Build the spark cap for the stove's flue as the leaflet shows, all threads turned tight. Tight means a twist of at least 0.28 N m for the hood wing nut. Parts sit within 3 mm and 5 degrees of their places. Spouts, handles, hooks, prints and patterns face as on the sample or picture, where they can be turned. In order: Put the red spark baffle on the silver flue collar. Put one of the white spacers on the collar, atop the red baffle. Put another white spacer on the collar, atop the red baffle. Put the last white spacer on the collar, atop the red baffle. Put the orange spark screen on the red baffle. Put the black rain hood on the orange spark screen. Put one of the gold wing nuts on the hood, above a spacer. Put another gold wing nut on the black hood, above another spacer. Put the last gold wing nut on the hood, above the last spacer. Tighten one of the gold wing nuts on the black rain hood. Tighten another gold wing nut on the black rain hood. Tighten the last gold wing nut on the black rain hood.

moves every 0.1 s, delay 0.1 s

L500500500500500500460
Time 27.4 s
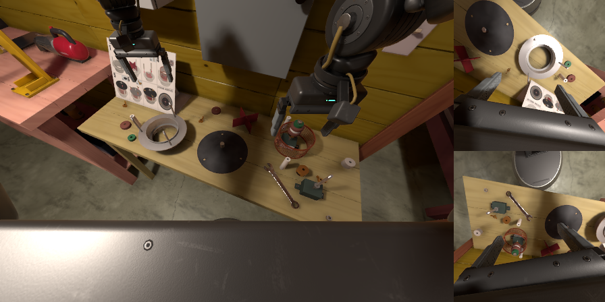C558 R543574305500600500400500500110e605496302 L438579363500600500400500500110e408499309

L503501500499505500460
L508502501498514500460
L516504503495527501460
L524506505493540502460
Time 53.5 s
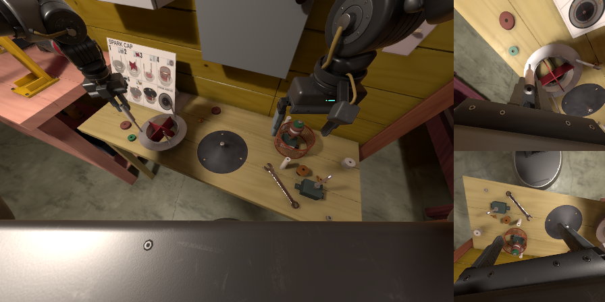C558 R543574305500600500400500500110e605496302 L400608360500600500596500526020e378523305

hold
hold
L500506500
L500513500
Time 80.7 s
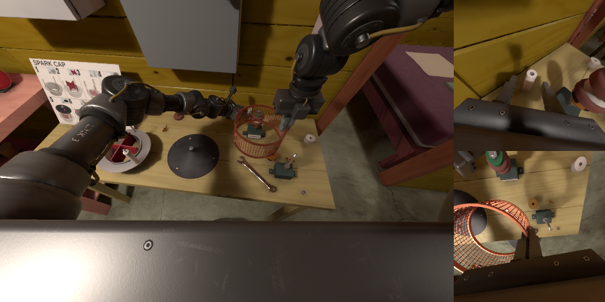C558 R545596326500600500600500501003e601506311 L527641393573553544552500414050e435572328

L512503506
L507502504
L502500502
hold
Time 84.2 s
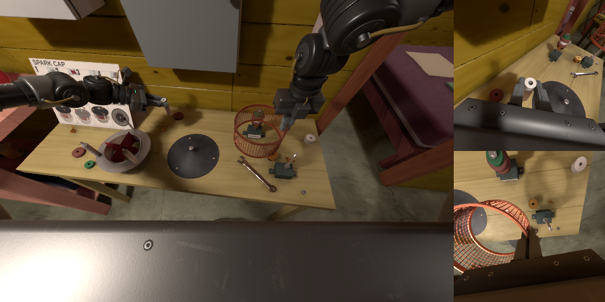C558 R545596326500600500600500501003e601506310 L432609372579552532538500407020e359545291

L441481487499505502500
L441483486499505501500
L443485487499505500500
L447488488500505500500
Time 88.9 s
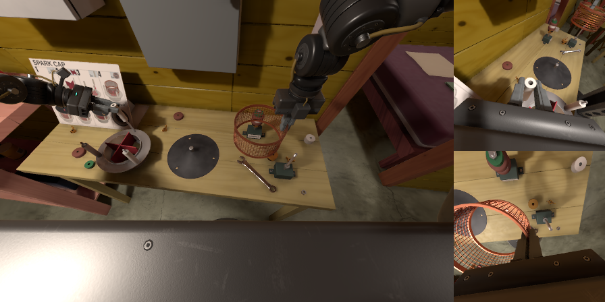C558 R545596326500600500600500501003e601506310 L394606360582553523527500404020e351545278

hold
L500499501
hold
L499500500
hold
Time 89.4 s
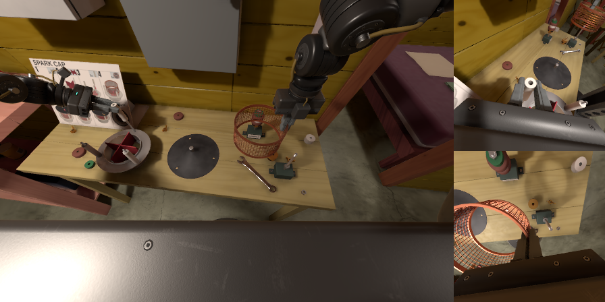C558 R545596326500600500600500501003e601506311 L395606360582553523527499404020e351545279

L499502500
L500503500
hold
hold
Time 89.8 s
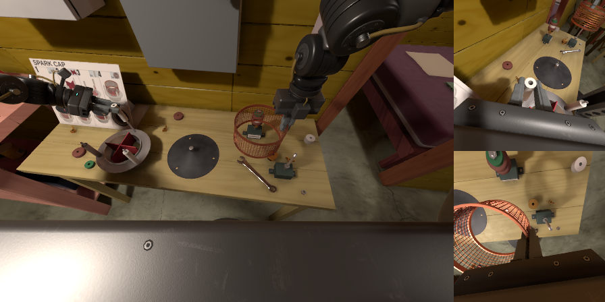C558 R545596326500600500600500501003e601506310 L394607360582553523527499404020e351545279

hold
L500506499
L500513499501500500500
L500521500
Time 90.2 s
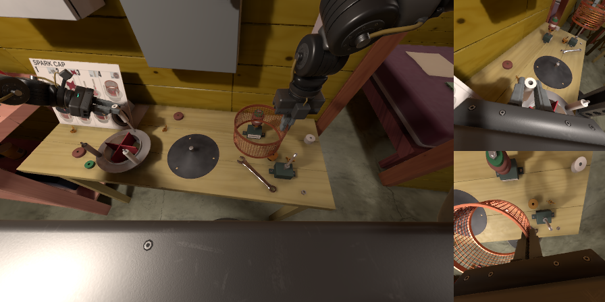C558 R545596326500600500600500501003e601506311 L394610360581553523527500404020e351546279

L500526500
L499529500
L499529500
L500524500
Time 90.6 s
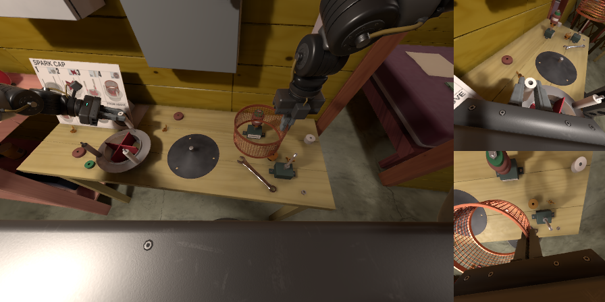C558 R545596326500600500600500501003e601506310 L394620360582553523527500404020e352552281

L500518500
L500510500
L500506500500500500512
L500503500
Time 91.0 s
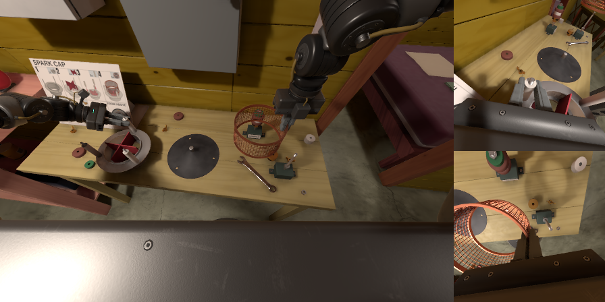C558 R545596326500600500600500501003e602506310 L394626360582553523527500404021e353555282

hold
hold
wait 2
R500490499 L500492499
R499480499 L500484499
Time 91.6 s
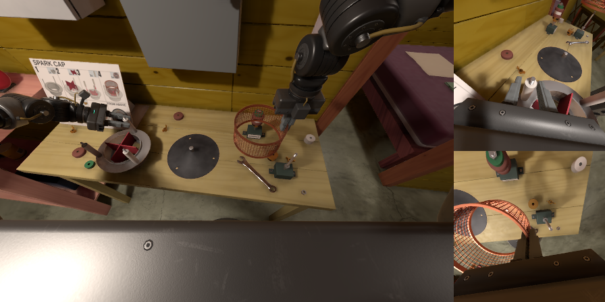C558 R545596326500600500600500501003e602505310 L394626360582553523527500404032e353555282

R495470497 L500473499
R490467495 L500465499
R483476492 L501456499500500501500
R474490489 L503452498499500503500
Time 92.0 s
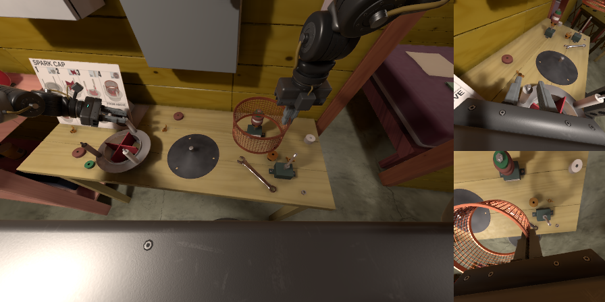C558 R543585325500600500600500501003e599498307 L394615360582553523527500404032e351548279

R462504483500499500500 L505456494498500506500
R452510479e457498514 L509465490497500509500
R449512476500498501500e452499514 L512481486496500513500e500482492
R452511478e454501511 L516496481495501518500e500488497
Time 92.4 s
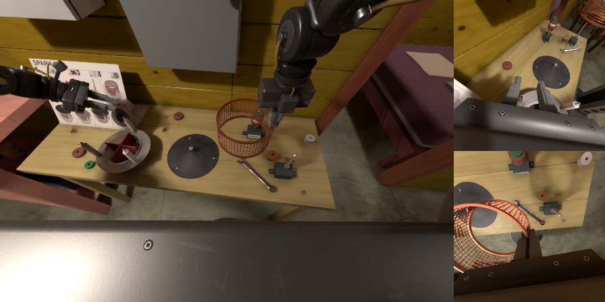C558 R527586318501600500600499502003e583497311 L397599357576561522528500404032e350538275

R464508483 L521507473492501524500
R476506489 L527512467491501531500
R489502495 L532514461490500536500
L533514459489500539500
